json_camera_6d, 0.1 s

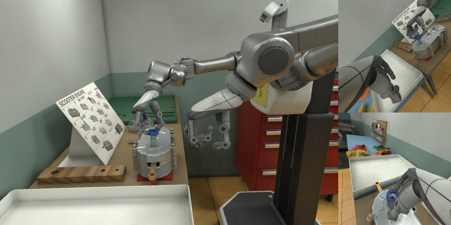R -58 67 803, 26 96 0, -77 21 -60, 21, tips 15 23 122, 17 74 124, 7 48 72, -11 45 64. L 88 81 540, 4 95 30, 97 4 -25, 9, tips 17 -32 122, 18 -69 123, 7 -47 80, -10 -44 71. Base. Camera 1243, -4 -95 -30
{"right": {"position": [-0.058, 0.067, 0.803], "rotation": [0.578, -0.159, -0.800, -0.772, 0.211, -0.599], "gripper": 0.021, "thumb": [0.015, 0.023, 0.122], "index": [0.017, 0.074, 0.124], "middle": [0.007, 0.048, 0.072], "ring": [-0.011, 0.045, 0.064]}, "left": {"position": [0.088, 0.081, 0.540], "rotation": [0.254, -0.297, 0.920, 0.966, 0.041, -0.254], "gripper": 0.009, "thumb": [0.017, -0.032, 0.122], "index": [0.018, -0.069, 0.123], "middle": [0.007, -0.047, 0.080], "ring": [-0.010, -0.044, 0.071]}, "base": [0.000, 0.000, 0.000]}

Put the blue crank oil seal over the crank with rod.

{"right": {"position": [-0.058, 0.072, 0.806], "rotation": [0.575, -0.167, -0.801, -0.772, 0.213, -0.599], "gripper": 0.006, "thumb": [0.015, 0.027, 0.121], "index": [0.018, 0.070, 0.123], "middle": [0.007, 0.048, 0.072], "ring": [-0.011, 0.046, 0.064]}, "left": {"position": [0.088, 0.082, 0.540], "rotation": [0.254, -0.297, 0.920, 0.966, 0.039, -0.254], "gripper": 0.009, "thumb": [0.017, -0.032, 0.122], "index": [0.018, -0.069, 0.123], "middle": [0.006, -0.047, 0.080], "ring": [-0.010, -0.043, 0.070]}, "base": [0.000, 0.000, 0.000]}
